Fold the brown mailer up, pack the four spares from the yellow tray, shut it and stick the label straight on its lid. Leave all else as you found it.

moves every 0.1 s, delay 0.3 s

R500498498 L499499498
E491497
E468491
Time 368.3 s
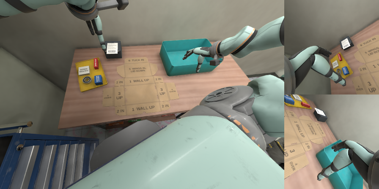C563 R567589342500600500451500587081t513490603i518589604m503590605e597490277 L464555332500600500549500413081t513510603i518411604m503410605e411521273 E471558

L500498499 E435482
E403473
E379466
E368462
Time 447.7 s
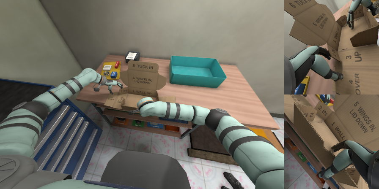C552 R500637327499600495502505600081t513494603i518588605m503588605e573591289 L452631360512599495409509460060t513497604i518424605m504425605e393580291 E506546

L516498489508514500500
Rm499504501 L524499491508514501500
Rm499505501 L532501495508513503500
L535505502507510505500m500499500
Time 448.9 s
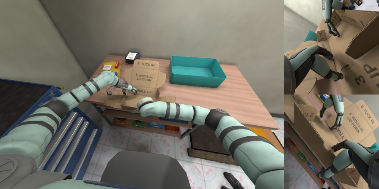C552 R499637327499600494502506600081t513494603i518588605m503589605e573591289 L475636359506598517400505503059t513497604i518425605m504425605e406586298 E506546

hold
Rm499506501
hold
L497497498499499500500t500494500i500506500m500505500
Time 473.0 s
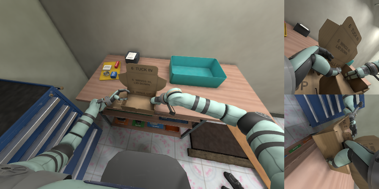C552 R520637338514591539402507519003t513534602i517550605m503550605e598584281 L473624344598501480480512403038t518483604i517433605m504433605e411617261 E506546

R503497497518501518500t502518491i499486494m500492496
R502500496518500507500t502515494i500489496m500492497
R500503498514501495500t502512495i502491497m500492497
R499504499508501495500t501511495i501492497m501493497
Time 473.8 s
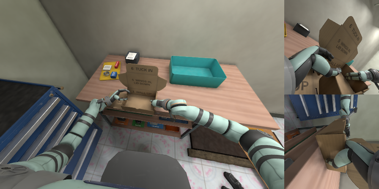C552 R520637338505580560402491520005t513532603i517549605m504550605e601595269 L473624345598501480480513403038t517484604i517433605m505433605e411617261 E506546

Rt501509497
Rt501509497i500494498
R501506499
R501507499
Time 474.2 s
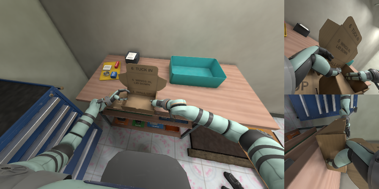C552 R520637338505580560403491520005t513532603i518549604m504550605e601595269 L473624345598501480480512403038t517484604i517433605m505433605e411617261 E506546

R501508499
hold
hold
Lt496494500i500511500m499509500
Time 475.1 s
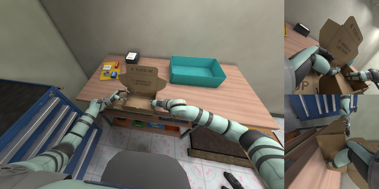C552 R520637338505580559403491521005t512532603i518549604m504550605e601595269 L473625345598501480480513403006t515467601i517451603m504444604e411617261 E506546

L501502500m499490503
Lt499513502m498493502
Lt498510501
R500499500500500500500 L500499500500500500500t497510501i500499500m498496501
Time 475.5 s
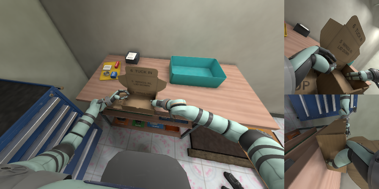C552 R520637339505580559403491521005t512532603i518549604m504550605e601596269 L473625345598501480480513403018t515473604i518443605m505442605e411617262 E506546

Lm498497500
Lt496508500m498498500
Lt496507500
Lm498499500
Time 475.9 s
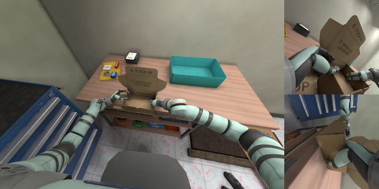C552 R520637338505582557403492521005t512532603i518549605m504550605e601595270 L473624345598501480480514403026t515479605i518441605m504439606e411617262 E506546

Lt496506500
L498504496499500499500t495505499m499500499
L497508493498499499500m499501499
L497510493
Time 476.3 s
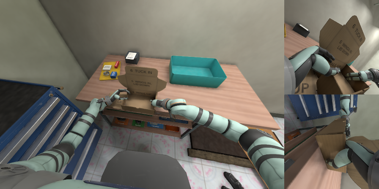C552 R520637338505581558403491521005t513532603i518549605m504550605e601595269 L473624345598501480480513403029t514481605i518441605m503439606e411617262 E506546

L498510495498500500500t493508500
Lt491510501m498501500
L499509497t490511501
Lt489511501m497502500
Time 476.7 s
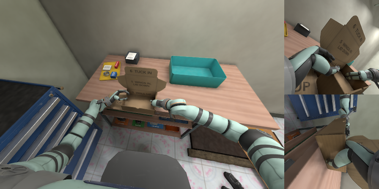C552 R520637338505581559403491521005t513532603i518549605m504551605e600595269 L472625345598501480480513403024t517477603i518441605m504439605e411617261 E506546

Lt488512500m497503500
L499509497t487512499
Lt486512499m497503499
Lt485512499m497503499
L500509497t484512499
R500500500 L505507496t484513499
R500501500 L509503494t484513498m496502500
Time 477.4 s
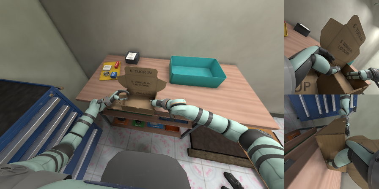C552 R520637338505581559403491521005t513532603i518549605m504551605e600595270 L472625345598501480480512403025t516478605i518441605m505441605e410617261 E506546

L507494494
L502485496500500499500
L495483496504502503500
L488485495508504508500t505497501m501499500
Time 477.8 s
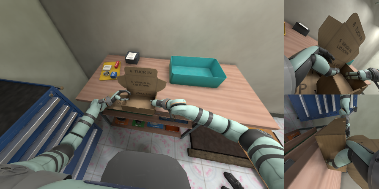C552 R520637338505581559403491521005t512532603i518549605m504551605e601595269 L475623344598502480480511403031t507485604i518441605m502442605e410617260 E506546

L481491493512507513500t511491502m502498500
R501500499 L477495491516509517500t511491501
R507500498 L475496490518510520500t507493500
R513501496 L474497490519510521500m501500500
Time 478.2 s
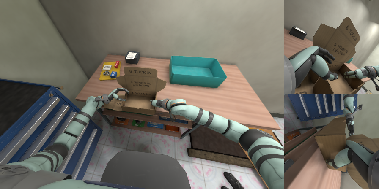C552 R520637338505581559403491521005t512532603i518549605m504551605e601595269 L470618341595516475472519406033t506487604i518441605m502442605e403613261 E506546

R517501494 L474498489519510520500
R519501493 L475500488520509520500
R520501493 L475508488523506517500
R519501494t500508497 L474517488526503513500
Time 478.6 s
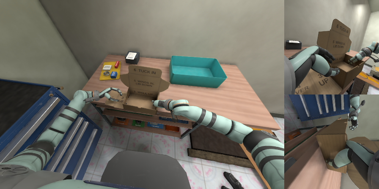C552 R524637336505581559403491521005t513532603i518550605m504550605e605594266 L458619337581552471450533420027t512481604i518441605m503441605e393606261 E506546

R513504496 L475524488527500510500
R508506497 L476527488528499507500
R505506498 L476528489528499507500
R504506499 L478527490527499507500
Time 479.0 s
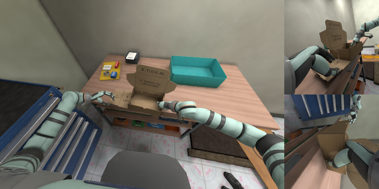C552 R531637335505581559403491521005t513532603i518550605m504550605e610591263 L444629332565576498438551441027t512481604i518441605m504441605e391607252 E506546

L483522491521499506500
L488515494514500504500
L494507497508500502500
hold
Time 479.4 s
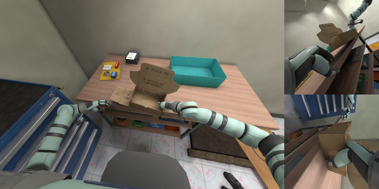C552 R532637335505581558403491521005t512533603i518551605m504550605e611590263 L435640329558577527434564461027t512481604i518441605m504441605e399614240 E506546

hold
hold
hold
hold
L501497499
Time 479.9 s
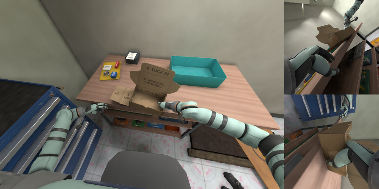C552 R532637335505581558403491521005t512533603i518551605m504550605e611590263 L433641329557576530433565464027t512481604i518441605m504441605e400615239 E506546

hold
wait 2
R502506500501499497500 Lt500506500i500494500m500494500
R502506500501497496500 Lt500508500i500492500m500491500
R501506500500496494500 Li500493500
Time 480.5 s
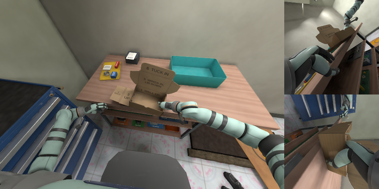C552 R532637335505581558403491521005t512533603i518551605m504550605e611590263 L433641329557576530433565464027t512481604i518441605m504441605e400615238 E506546

R501507500499495492500 Lm500496500
R501507500499495491500
R501507500500495492500
R501507500500495494500
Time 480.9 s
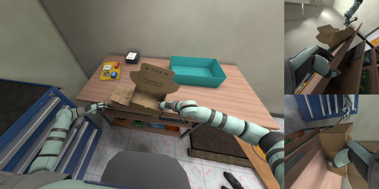C552 R532637335507582557401497517005t512532603i518550605m504549604e610587267 L433641329557576530433565464042t512487604i518434606m503433605e400615239 E506546

R501508500500497495500
R502507500501498497500
hold
hold
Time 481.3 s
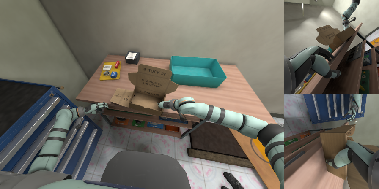C552 R531637335511582556401507510005t513531603i517550604m504548604e609583272 L433641329557576530433565464043t512488604i518433605m503432605e400615239 E506546

R502507496502498499500
R501507492502496499500
R500508489501495500500
R500507488501495500500
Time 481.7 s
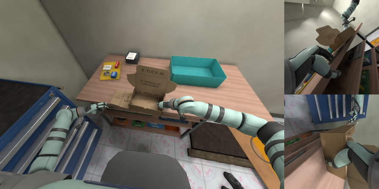C552 R531637335512582556401508509005t513531603i517550604m504548604e610583272 L433641329557576530433565464043t512488604i518433605m503432605e400615239 E506546

R499507493
R497507497501498499500
R496506498501499499500
R496506499
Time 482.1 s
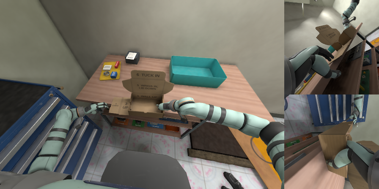C552 R530637331508582557400508503005t511531603i517549604m504549604e610582271 L433641328557576530433565463043t512488604i518433605m503432605e400615238 E506546

hold
hold
R499503499t503510497i500498499 L499499494500498500500
R500500500501500500500t501503499i500499500 L498499487500496501500
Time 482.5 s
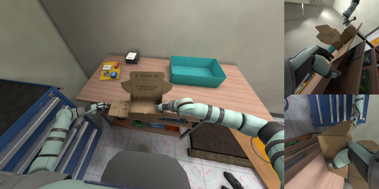C552 R528638332508581558400508502006t510528604i517546603m504547603e609583272 L433640329557576530433565464043t512488604i518433605m503432605e400615238 E506546

R500499500t500499500i500501500m500501500 L497498483500495501500
R499497500500500500500i500501500m500502500 L497497482500495500500
R498494502496500500500t499498500i500502500m500503500 L498498483501495500500
R498492505492501499500t500498500i500502500m500503500 L499498486501496500500
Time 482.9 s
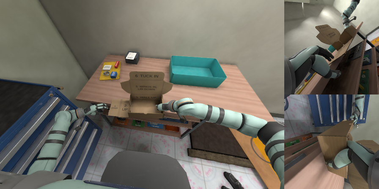C552 R529638332508581558400508503006t511527604i517546603m504547603e609583271 L433640325555577532434564461043t512488604i518433605m503432605e400615231 E506546

R498494507489502499500t500494500i500506501m500507501 L499499492500497500500
R498496506487503499500t501489500i500514501m500513501
R499498506486503499500t502485500i500519501m500518501
R499498506486502499500t502487500i500516501m500515501
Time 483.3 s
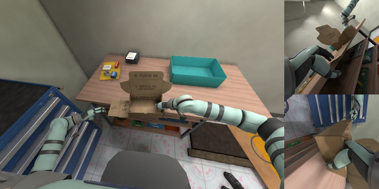C552 R528636333510585551401510503012t510525604i517549603m504550603e607578277 L431640319552577537437564456043t512488604i518433605m503432605e402615223 E506546

R499498504487502500500
R499500503490502500500
R500503501495501500500m500502500
R501506499
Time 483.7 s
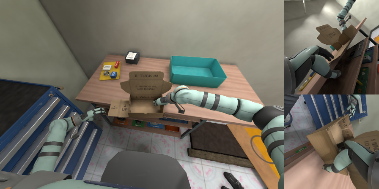C552 R528636335513594531401512505045t512510604i517568605m504568605e603572283 L431640318552577537437564456043t512488604i518433605m503432605e402615223 E506546

R501506499
R501508499500500499500i501502500
R502508500 L501499500
hold
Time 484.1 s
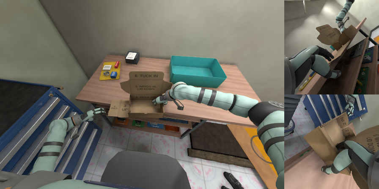C552 R527637336512596525401511505049t513508604i516569605m504571605e601573285 L431640318552577537437564456043t512488604i518433605m503432605e402615223 E506546

Ri502504501
Ri503505501
L501500500
Ri503506501 L502510503
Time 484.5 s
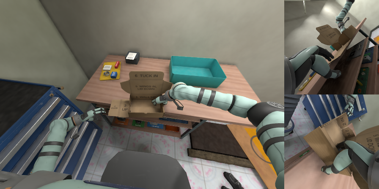C552 R527637337511596525401510505049t513508604i516568604m504571605e601573285 L432640319552577537437564456043t512488604i518433605m503432605e403615224 E506546

L503520507500499500500
Ri503507501 L503527509
L504529509500498500500
R502508499 L510519507
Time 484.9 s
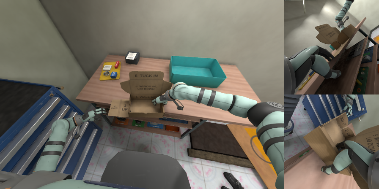C552 R527637337511596525401510505049t513508604i517568605m504571605e601573285 L432645320552577537437564456043t512488604i518433605m503432605e405617226 E506546

Ri503508501 L514506505
L510494502499501501500
Ri504509501 L505483501499503502500
Ri504509501 L503476501499505502500
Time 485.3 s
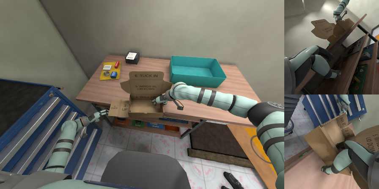C552 R527637337511596525401510505049t513508604i517568605m504571605e601573285 L436654323552577538438564455043t512488604i518433605m503432605e410620230 E506546

L503470502499506502500
Ri504510501 L506464503498508503500
L511460505498510503500
Ri504511500 L517459507498511504500i500499499
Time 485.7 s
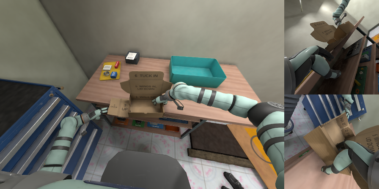C552 R527637337511596525401510505049t513508604i518569605m504571605e601573285 L438645324552579533433562458043t512488604i518433606m503432605e404617231 E506546

L522460508498512504500
L527464509500514504500i500498500
Ri504512499 L532468510502516504500e495491541
L536473512503517503500
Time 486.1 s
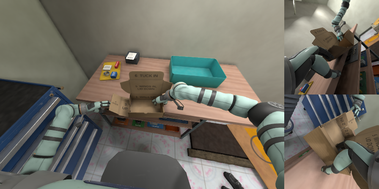C552 R527637337511596525401510505049t513508604i518568606m504571605e601573285 L445627326551583522423556468043t512488604i518433605m503432605e393611241 E506546

Ri504513499 L537478513503516503500i500501500
L531484511503513503500i500501500
L523490508502509502500
L512495504501504500500
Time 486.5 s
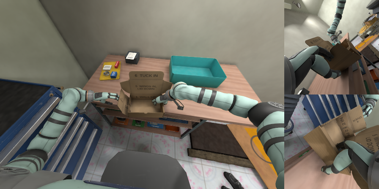C552 R527637337511596525401510505050t513508604i518569605m504571605e601573285 L460616331550585513415552490043t512488604i518432605m504433605e393606260 E506546

Ri504513499 L503498501
L500499500
Ri504513500 Lm500498500
Ri504513500
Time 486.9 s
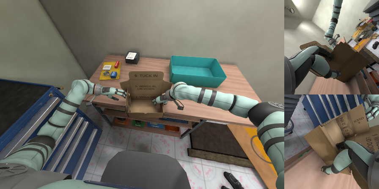C552 R527637337511596525401510505050t513508604i518570605m504571605e601573285 L466613333550586510414551498043t512488604i518432605m504433605e395605267 E506546

hold
L500500500
L499500501m500499501
Ri504514499 L499500501m500500501
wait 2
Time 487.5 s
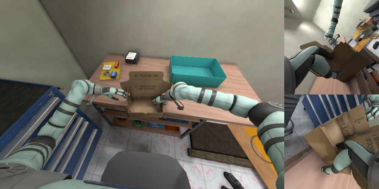C552 R527637337511596525401510505050t513508604i518570605m504571605e601573285 L466613333550586510414551498044t512488604i518432605m504431605e395605267 E506546

L510502500503501501500m500501500
L520504499505501501500
L523507499505500501500
Ri504515500 L522512500503500501500
L518517500502500503500m500500499
